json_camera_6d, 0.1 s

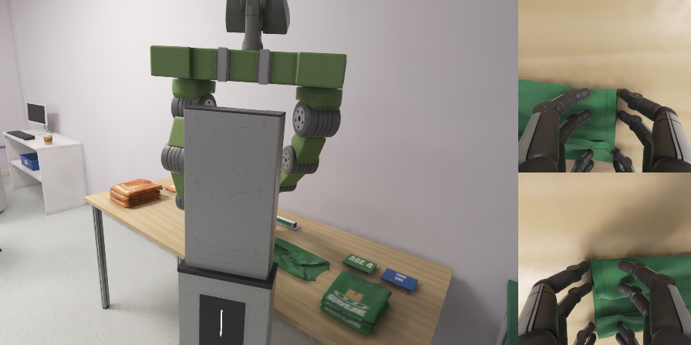R -14 282 1540, -1 98 19, 75 13 -65, 40, tips 19 -28 146, 18 28 146, -18 28 147, -18 -28 147. L -102 305 1443, 4 97 25, -74 -14 66, 41, tips 18 28 146, 18 -28 146, -18 -28 146, -18 29 146. Base. Camera 733, 6 -96 -29
{"right": {"position": [-0.014, 0.282, 1.540], "rotation": [0.659, -0.138, 0.739, 0.752, 0.128, -0.647], "gripper": 0.040, "thumb": [0.019, -0.028, 0.146], "index": [0.018, 0.028, 0.146], "middle": [-0.018, 0.028, 0.147], "ring": [-0.018, -0.028, 0.147]}, "left": {"position": [-0.102, 0.305, 1.443], "rotation": [-0.669, 0.210, -0.713, -0.742, -0.136, 0.657], "gripper": 0.041, "thumb": [0.018, 0.028, 0.146], "index": [0.018, -0.028, 0.146], "middle": [-0.018, -0.028, 0.146], "ring": [-0.018, 0.029, 0.146]}, "base": [0.000, 0.000, 0.000]}

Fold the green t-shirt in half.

{"right": {"position": [-0.014, 0.286, 1.541], "rotation": [0.660, -0.143, 0.738, 0.752, 0.130, -0.647], "gripper": 0.040, "thumb": [0.019, -0.028, 0.147], "index": [0.018, 0.028, 0.147], "middle": [-0.018, 0.028, 0.147], "ring": [-0.018, -0.028, 0.147]}, "left": {"position": [-0.103, 0.309, 1.443], "rotation": [-0.670, 0.213, -0.712, -0.741, -0.133, 0.658], "gripper": 0.041, "thumb": [0.018, 0.029, 0.146], "index": [0.018, -0.029, 0.146], "middle": [-0.018, -0.028, 0.146], "ring": [-0.018, 0.029, 0.146]}, "base": [0.000, 0.000, 0.000]}
